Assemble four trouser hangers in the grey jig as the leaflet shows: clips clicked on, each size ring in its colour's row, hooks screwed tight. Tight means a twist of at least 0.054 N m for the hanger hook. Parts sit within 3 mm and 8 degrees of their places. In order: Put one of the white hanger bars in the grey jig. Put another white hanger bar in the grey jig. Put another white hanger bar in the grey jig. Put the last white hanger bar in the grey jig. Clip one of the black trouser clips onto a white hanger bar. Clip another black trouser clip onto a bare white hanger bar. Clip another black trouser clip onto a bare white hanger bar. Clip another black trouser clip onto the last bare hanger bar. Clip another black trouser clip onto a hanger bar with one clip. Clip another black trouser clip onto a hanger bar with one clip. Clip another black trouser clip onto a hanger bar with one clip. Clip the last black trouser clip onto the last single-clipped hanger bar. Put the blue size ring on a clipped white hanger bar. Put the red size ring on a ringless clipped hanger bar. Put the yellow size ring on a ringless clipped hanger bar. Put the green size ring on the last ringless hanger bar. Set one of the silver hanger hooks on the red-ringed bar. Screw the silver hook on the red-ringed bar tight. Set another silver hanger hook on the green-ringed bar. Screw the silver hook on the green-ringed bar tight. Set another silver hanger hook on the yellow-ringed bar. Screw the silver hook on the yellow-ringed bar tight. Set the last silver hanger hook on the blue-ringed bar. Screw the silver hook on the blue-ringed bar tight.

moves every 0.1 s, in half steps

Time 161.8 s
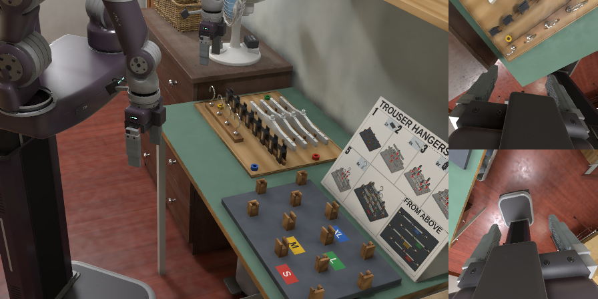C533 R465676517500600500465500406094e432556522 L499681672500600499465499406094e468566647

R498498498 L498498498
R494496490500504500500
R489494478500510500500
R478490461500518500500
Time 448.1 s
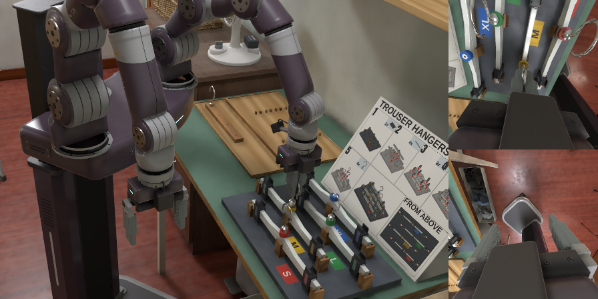C533 R476685459500600500414500449094e452567486 L552703522500600500408500461007e521591551

L499502502500546500500
L499502502500592500500
L499502502500612500500
L497502501500614500500
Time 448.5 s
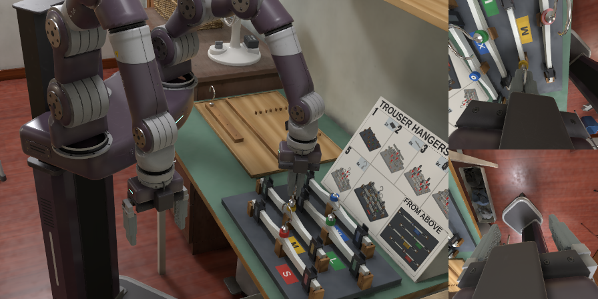C533 R476685459500600500414500449094e452567486 L553703522499600500401499513007e521591552

L497502501498614499500
L497502501498614499500
L497502501500612500500
L497502501500612500500
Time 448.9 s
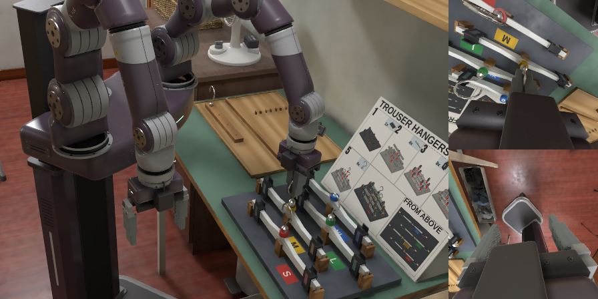C533 R476685459500600500414500449094e452567486 L553703521500600500443500582007e521591552

L497502503500614500500
L497502503500614500500
L497502503500614500500
L497502503500606500540
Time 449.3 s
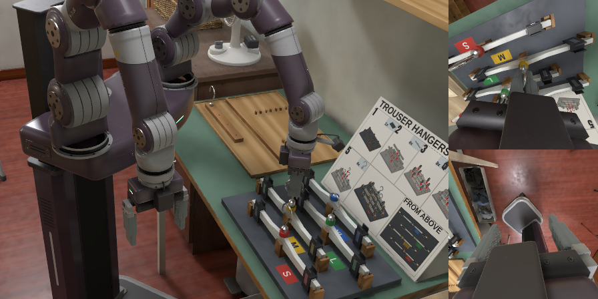C533 R476685459500600500414500449094e452567486 L553703521500600500523500597007e521591552

L498502504500568500540
L498500504500526500540
hold
L497498501500492500500
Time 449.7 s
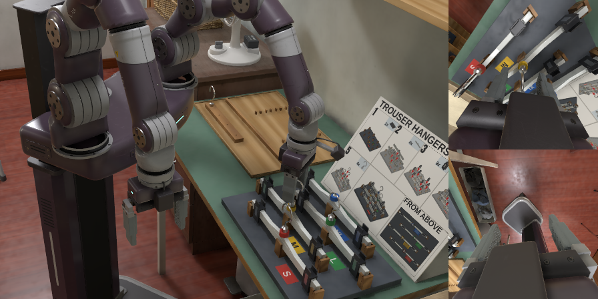C533 R476685459500600500414500449094e452567486 L552703521499600500551500586056e521591551

L499498502500456500500
L499498502500416500500
L499498502500398500500
L499500502498396499500
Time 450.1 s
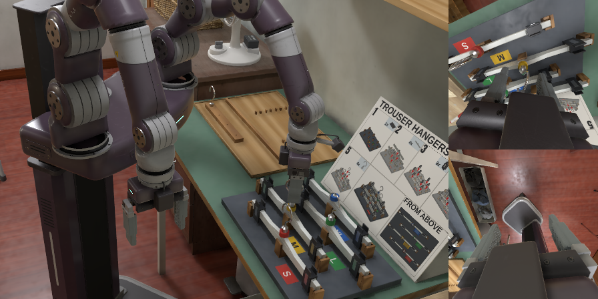C533 R476685459500600500414500449094e452567486 L552703521499600500502500600056e521591551

L499498502498394499500
L497498501500394500500
L497498501500396500500
L499500502500396500500
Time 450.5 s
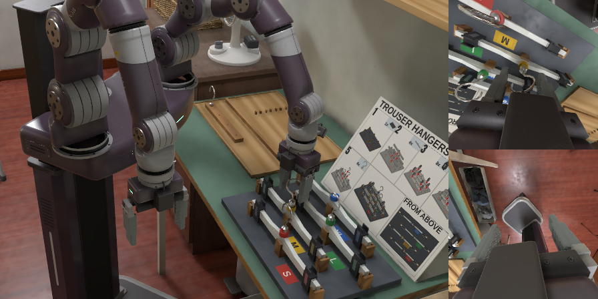C533 R476685459500600500414500449094e452567486 L552703521500600499431500573056e521591552

L499500502499394502500
L498498504499394502500
L498498504500396500500
L499498502500396500500
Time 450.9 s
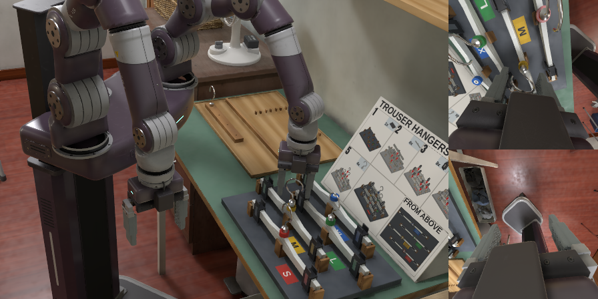C533 R476685459500600500414500449094e452567486 L552703522500600500400500503056e521591552

L497498501500394500500
L499498502500394500500
L499498502500396500500
L499500502500396500500
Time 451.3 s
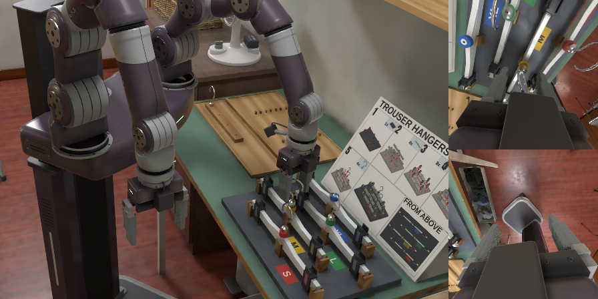C533 R476685459500600500414500449094e452567486 L552703521500600500427500432056e520591552

L499500502500394500500
L499498502500394500500
L499498502500396500500
L499498502498396499500
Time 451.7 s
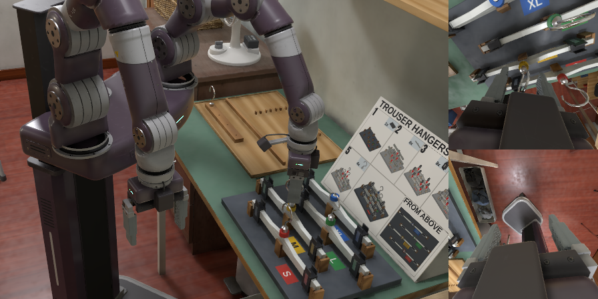C533 R476685459500600500414500449094e452567486 L553703521499600501496501400056e521592551

L497498501498394499500
L497498501500394500500
L499498502500396500500
L499498502498396499500
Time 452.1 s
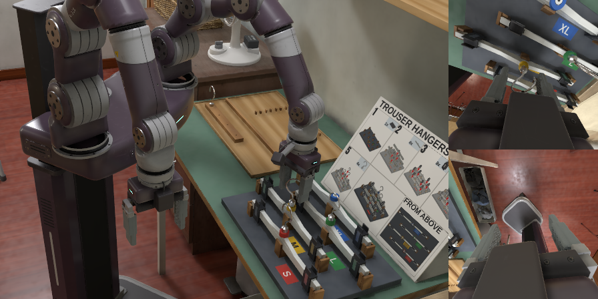C533 R476685459500600500414500449094e452567486 L552703521499600501560501420056e521592551

L499498502498394499500
L499498502500394500500
L499498502500396500500
L499498502500396500500
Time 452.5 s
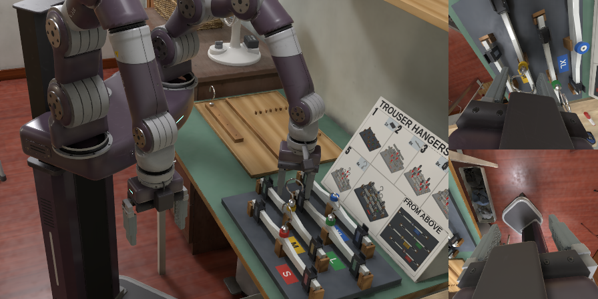C533 R476685459500600500414500449094e452567486 L552703521499600500600501496056e521592552

L497498501500394500500
L497498501500402500500
L499500502500438500500
hold
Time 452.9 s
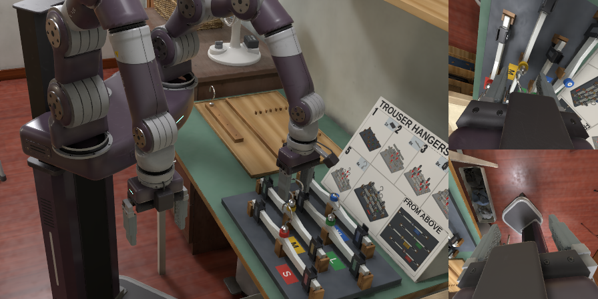C533 R476685459500600500414500449094e452567486 L552703521499600500583501555056e521592552

L499498502
L497498501500500500460
L497498501500500500460
L499498502500500500462
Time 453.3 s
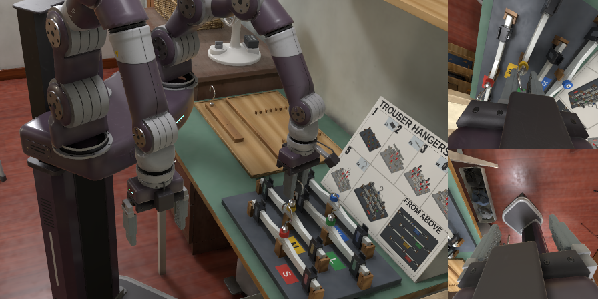C533 R476685459500600500414500449094e452567486 L552703521499600500581501559016e521592552

hold
hold
hold
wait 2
L499498502498544499500
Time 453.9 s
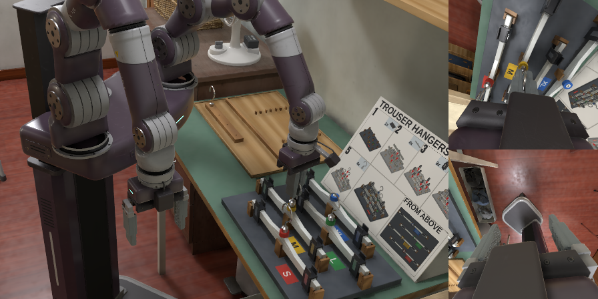C533 R476685459500600500414500449094e452567486 L552703521499600500581501559007e521592552

L499498502498588499500
L499498502498604499500
L499500502500604500500
L499500502500604500500
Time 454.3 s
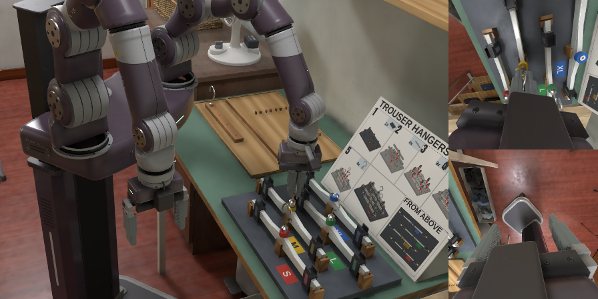C533 R476685459500600500414500449094e452567486 L553703521499600500600501492007e521592552

L497498501498606499500
L497498501498606499500
L499498502500604500500
L499500502500604500500
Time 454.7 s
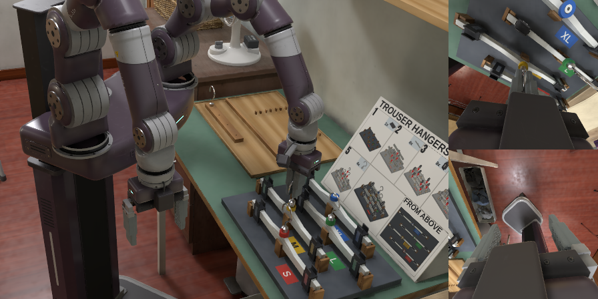C533 R476685459500600500414500449094e452567486 L552703521500600500572500431007e520592552

L499500502500606500500
L499498502500606500500
L499498502500604500500
L499498502500604500500
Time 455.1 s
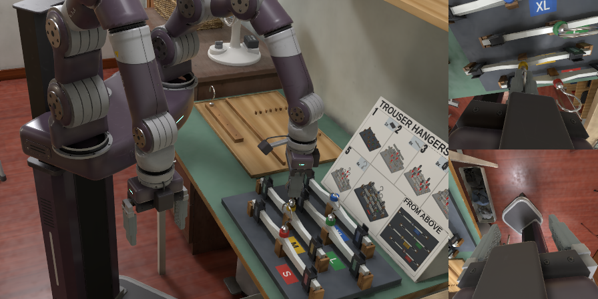C533 R476685459500600500414500449094e452567486 L553703521500600500493500400007e520592552

L497498501500606500500
L497498501500606500500
L499498502500604500500
L498498504500604500500
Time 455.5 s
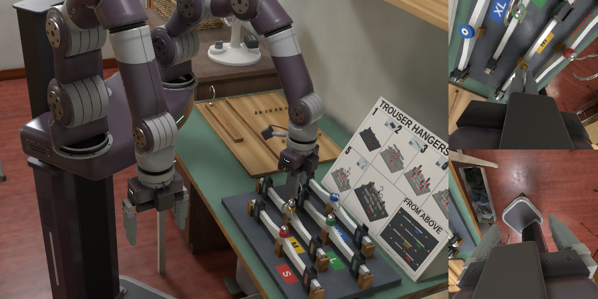C533 R476685459500600500414500449094e452567486 L552703521499600499425499434007e520592552

L499498502501604498500
L499498502501606498500
L499498502500606500500
L499498502500606500500
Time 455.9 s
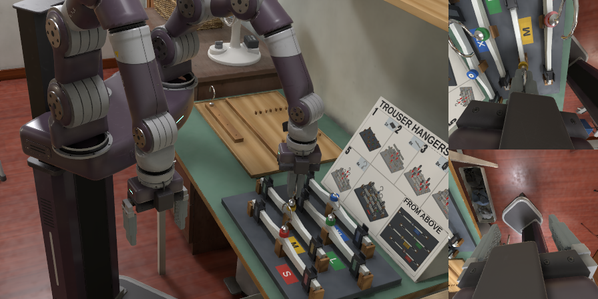C533 R476685459500600500414500449094e452567486 L552703521499600499400499506007e520592552

L499500502500604500500
L499500502501604498500
L499498502501604498500
L499498502500606500500
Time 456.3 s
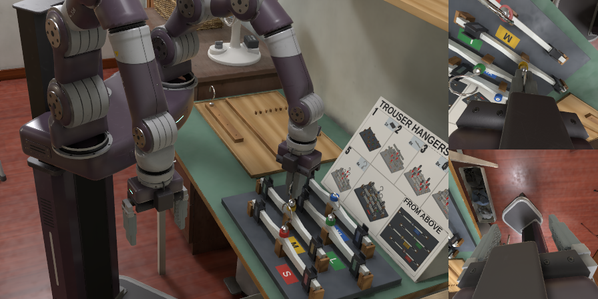C533 R476685459500600500414500449094e452567486 L552703521499600499426500567007e520592552

L499498502500606500500
L499498502498604499500
L499498502498604499500
L499498502500606500500
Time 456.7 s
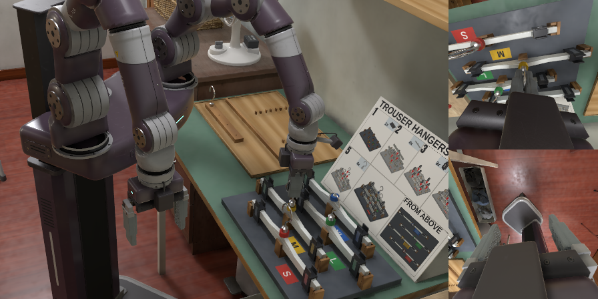C533 R476685459500600500414500449094e452567486 L552704521499600499504501600007e521592552

L499498502501598498540
L499498502498562499540
L499498502498522499540
hold
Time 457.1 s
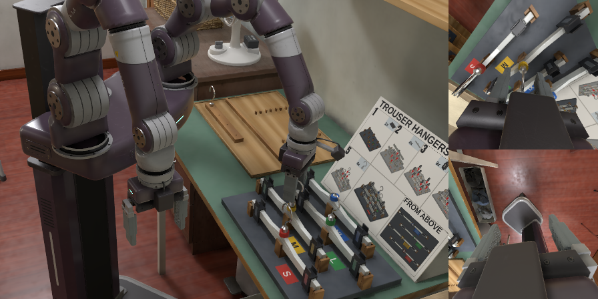C533 R476685459500600500414500449094e452567486 L552703521499600499550501587055e521592552

L499500502500500500500
hold
L497498501500492500500
L497498501500456500500
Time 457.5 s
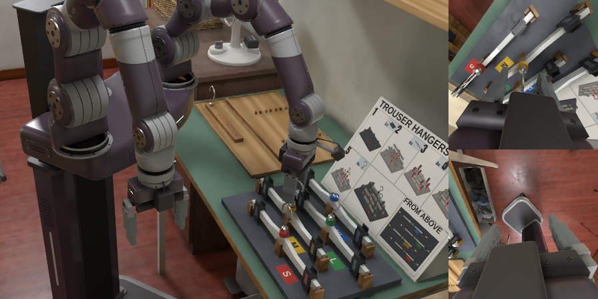C533 R476685459500600500414500449094e452567486 L552704521499600499548501588056e521592552

L499498502500418500500
L499498502500398500500
Re499500502 L499498502500394500500e504496495
L499498502500394500500
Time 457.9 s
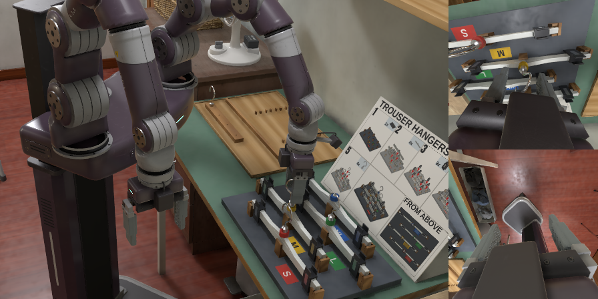C533 R476685459500600500414500449094e452567486 L553703521499600499482501598056e521592552

L498500504500396500500
L498500504500396500500
L497498501500394500500
L497498501500394500500
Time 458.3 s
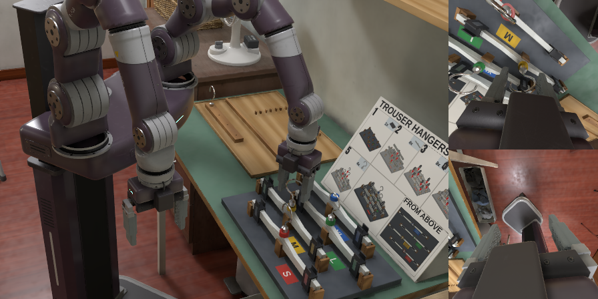C533 R476685459500600500414500449094e452567486 L552704521500600499418500557056e521591551

L499498502500396500500
L499498502500396500500
L499498502499394502500
L499498502499394502500
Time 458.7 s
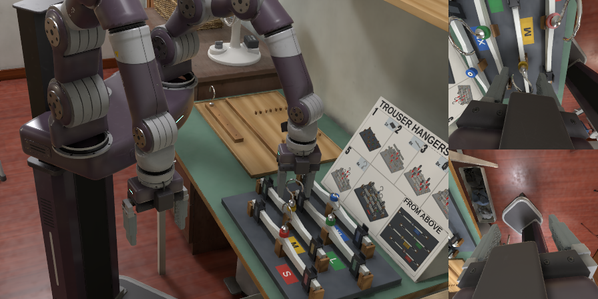C533 R476685459500600500414500449094e452567486 L552703521500600500402500482056e521591551

L499500502500394500500
L497500501500396500500
L497498501500396500500
L499498502500394500500
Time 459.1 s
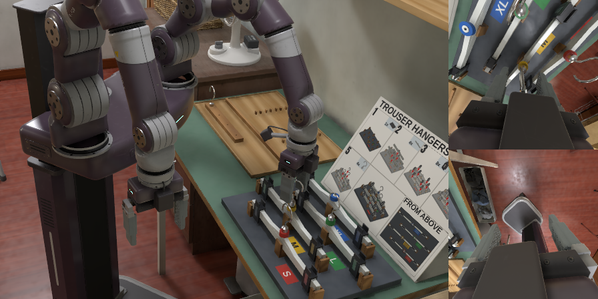C533 R476685459500600500414500449094e452567486 L552704521500600500442500418056e521592551

L499498502500394500500
L498498504500396500500
L498498504500396500500
L499498502500394500500
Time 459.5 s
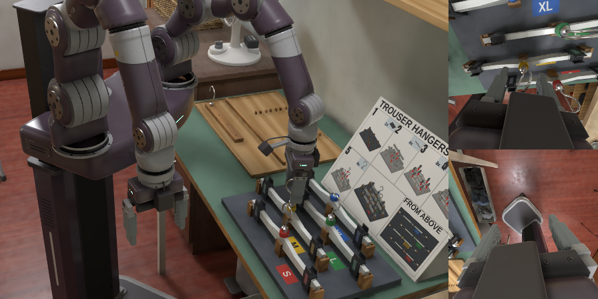C533 R476685459500600500414500449094e452567486 L552704521499600501517501401056e521592551

L499498502498394499500
L499498502498396499500
L499498502500396500500
L497498501500394500500
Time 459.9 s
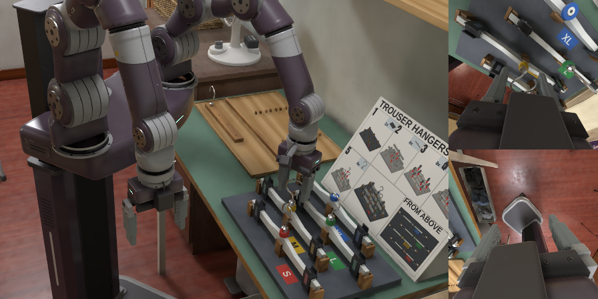C533 R476685459500600500414500449094e452567486 L553703522499600500581501442056e521592551

L497500501500394500500
L499500502500396500500
L499498502500396500500
L499498502500394500500
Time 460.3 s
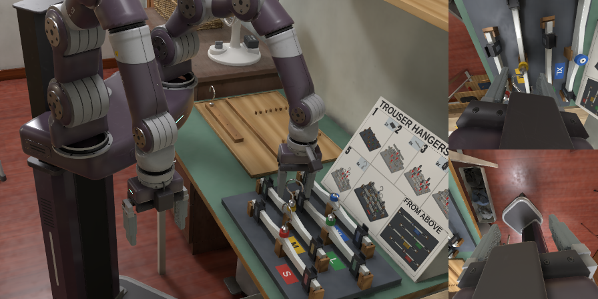C533 R476685459500600500414500449094e452567486 L552704521499600500599501516056e521592551

L499498502500402500500
L499498502501438498500
hold
hold
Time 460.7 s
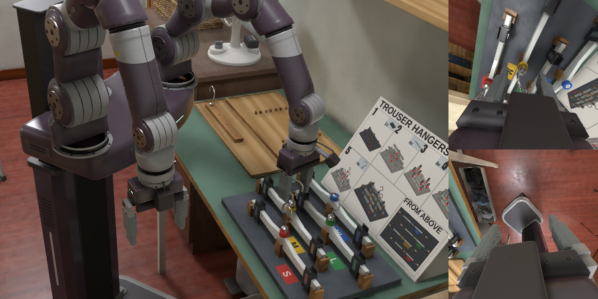C533 R476685459500600500414500449094e452567486 L552704521499600500580501560056e521592551

L497498501498500499460
L499498502498500499460
L499498502500500500460
L499498502500502500480
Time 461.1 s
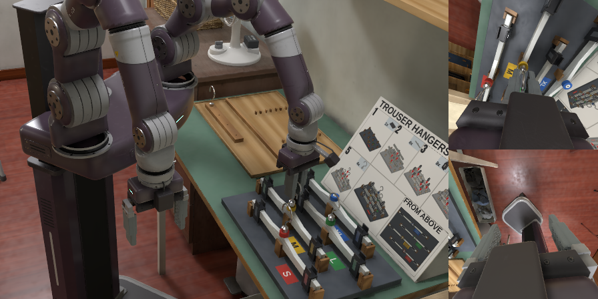C533 R476685459500600500414500449094e452567486 L552704521499600500580501560010e521592552

hold
L499498502500500500500
hold
hold
L497500501500544500500
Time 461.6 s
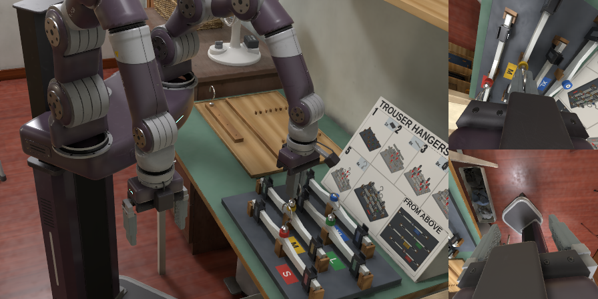C533 R476685459500600500414500449094e452567486 L553704521499600500581501559007e521592552

L497500501500586500500
L499500502500604500500
L499500502500606500500
L499500502500604500500
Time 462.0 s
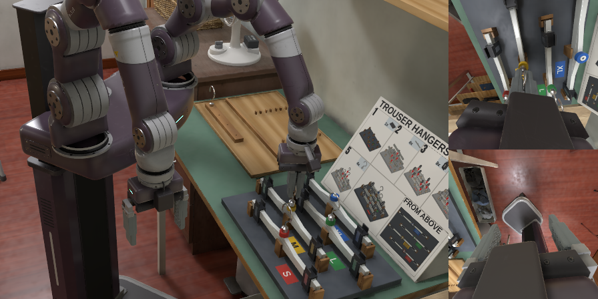C533 R476685459500600500414500449094e452567486 L552704521499600500600501493007e521592551

L499500502500604500500
L499500502500606500500
L499500502500606500500
L499500502500606500500
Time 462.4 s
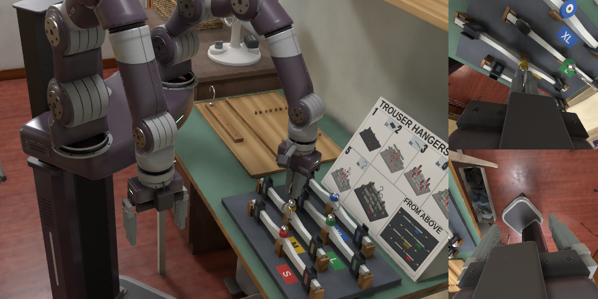C533 R476685459500600500414500449094e452567486 L552704521500600500566500425007e521592551

L499500502500604500500
L499500502500604500500
L499500502500606500500
L499500502500606500500
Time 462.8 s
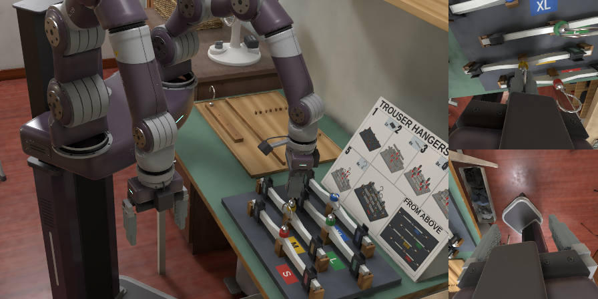C533 R476685459500600500414500449094e452567486 L552704521499600500494500400007e521592552

L499500502501606498500
L499500502501606498500
L499500502500604500500
L499500502500604500500
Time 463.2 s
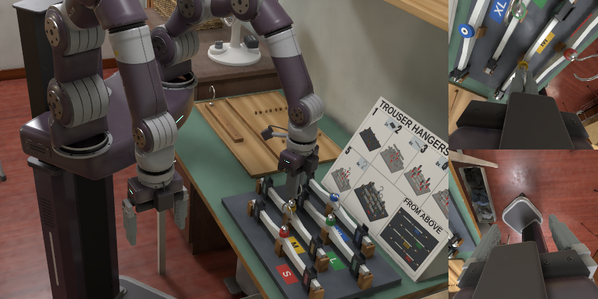C533 R476685459500600500414500449094e452567486 L552704521499600500425499433007e521592552

L499500502500606500500
L499500502501606498500
L499500502501604498500
L499500502500604500500
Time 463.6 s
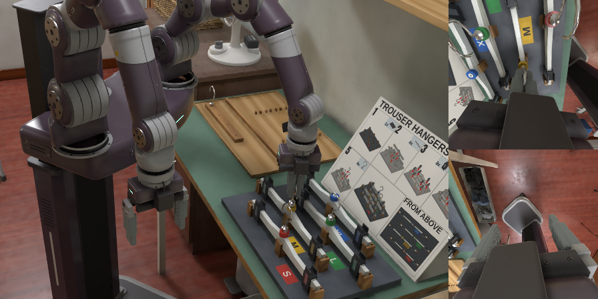C533 R476685459500600500414500449094e452567486 L552704521500600500400500505007e521592551

L499500502500606500500
L499500502498606499500
L497500501498606499500
L497500501500606500500
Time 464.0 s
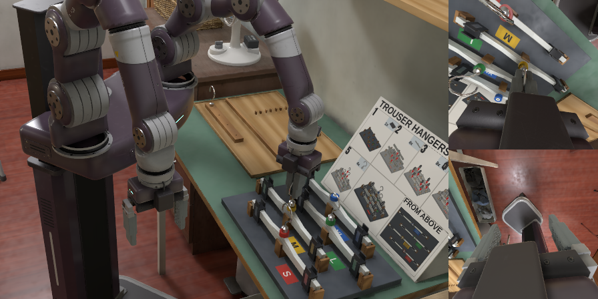C533 R476685459500600500414500449094e452567486 L553704521500600499433500574007e521592552

L499500502500604500500
L499500502500604500500
L499500502500606500500
L499500502500606500500
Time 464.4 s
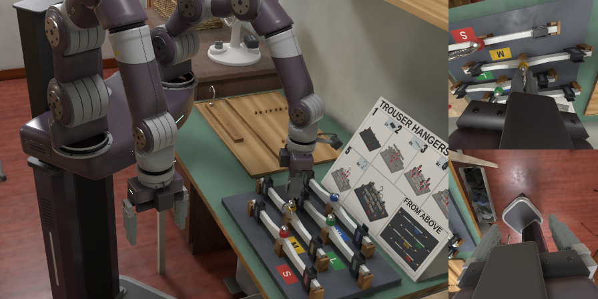C533 R476685459500600500414500449094e452567486 L552704521499600500505500600007e521592552

L499500502500598500540
L499498502498562499540
L499498502498522499540
hold
